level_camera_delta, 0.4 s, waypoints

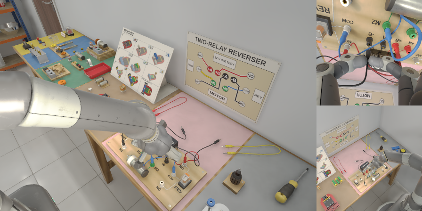R 3 623 450, 26 92 29, -80 3 60, 2, tips 0 -16 159, 30 126 156, 0 9 161, -30 124 157. Base. Camera 1553, -2 66 75, 100 3 0

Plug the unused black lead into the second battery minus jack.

R499516500500500500498t500513492i500500500m500480487r500500500 B500500500
